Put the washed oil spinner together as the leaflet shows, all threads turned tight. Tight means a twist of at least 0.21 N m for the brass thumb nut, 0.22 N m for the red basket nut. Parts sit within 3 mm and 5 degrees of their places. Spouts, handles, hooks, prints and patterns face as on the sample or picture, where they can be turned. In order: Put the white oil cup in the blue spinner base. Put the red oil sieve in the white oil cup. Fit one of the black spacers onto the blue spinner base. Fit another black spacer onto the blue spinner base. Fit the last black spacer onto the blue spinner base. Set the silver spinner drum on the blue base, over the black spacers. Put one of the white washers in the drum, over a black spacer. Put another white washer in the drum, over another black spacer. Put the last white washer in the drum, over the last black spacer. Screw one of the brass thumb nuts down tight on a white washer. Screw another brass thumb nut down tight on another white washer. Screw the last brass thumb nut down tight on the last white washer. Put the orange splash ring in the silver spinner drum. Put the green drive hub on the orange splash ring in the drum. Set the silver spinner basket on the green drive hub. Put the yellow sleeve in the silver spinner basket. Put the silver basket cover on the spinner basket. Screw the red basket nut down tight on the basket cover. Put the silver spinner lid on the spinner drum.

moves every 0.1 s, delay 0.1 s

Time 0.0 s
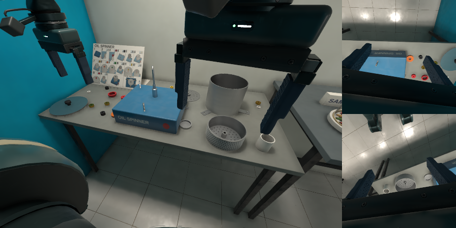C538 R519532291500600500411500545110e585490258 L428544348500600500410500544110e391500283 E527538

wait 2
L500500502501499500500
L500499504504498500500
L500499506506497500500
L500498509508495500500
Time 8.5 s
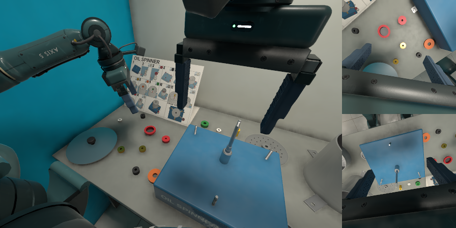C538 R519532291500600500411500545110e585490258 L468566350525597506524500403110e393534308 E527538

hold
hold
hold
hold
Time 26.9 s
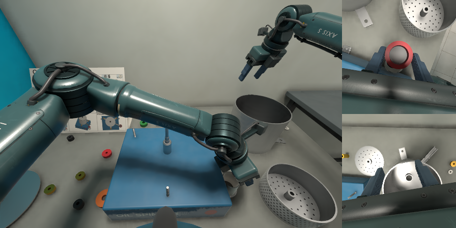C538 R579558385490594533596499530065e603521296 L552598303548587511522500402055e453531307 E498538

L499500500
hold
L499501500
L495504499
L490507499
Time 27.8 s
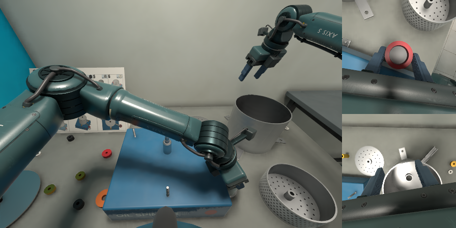C538 R579558385490594533596499530065e603521296 L546601303548587511522500402055e449533308 E498538

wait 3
L500500500
L500501500
L500503500
L500504500
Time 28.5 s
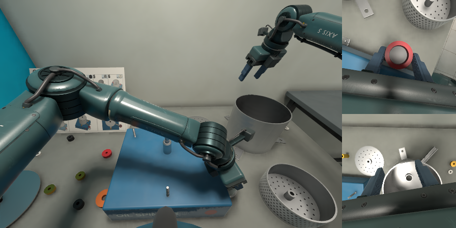C538 R579558385490594533596499530065e603521296 L546602303548587511522500402055e448533308 E498538

L500505500
L500505500
L500505500
L500504500
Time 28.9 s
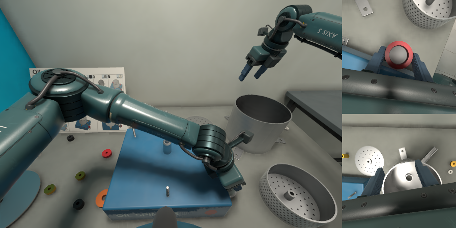C538 R579558385490594533596499530065e603521296 L546604303548587511522500402055e449534308 E498538

L500505500
L500505500
L500506500
L499507500
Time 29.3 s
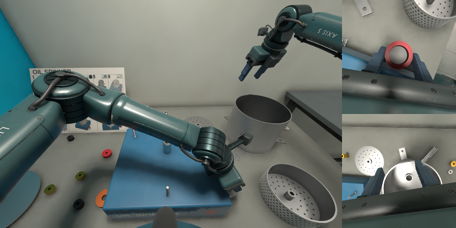C538 R579558385490594533596499530065e603521296 L547605303549587511522501402055e449535308 E498538

L500500500500500500500
L499499500
hold
hold
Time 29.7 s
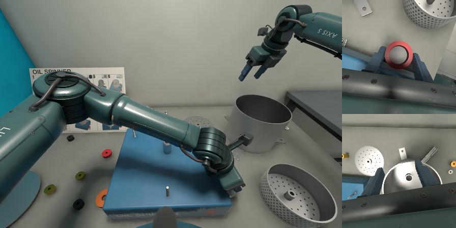C538 R579558385490594533596499530065e603521296 L547605303549587511521501402055e449535308 E498538

L499500500
hold
L499500500499500500513
L498500500
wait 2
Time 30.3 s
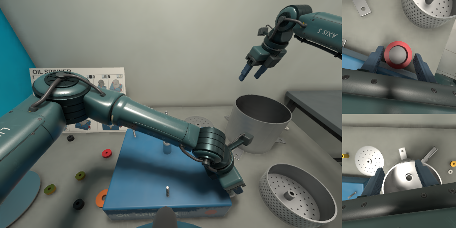C538 R579558385490594533596499530065e603521296 L547605302549587510521500402067e449536308 E498538

hold
L498497501
L498491501
L498478501500501501500
L500464500500504501476
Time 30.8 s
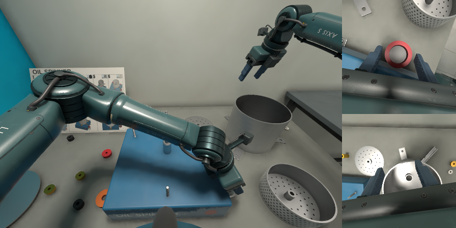C538 R579558385490594533596499530065e603521296 L546604303549587510521500402068e448535308 E498538

L497455499500507501500
L492451498499510501500
L478459496499512502500
L462474495500512502500
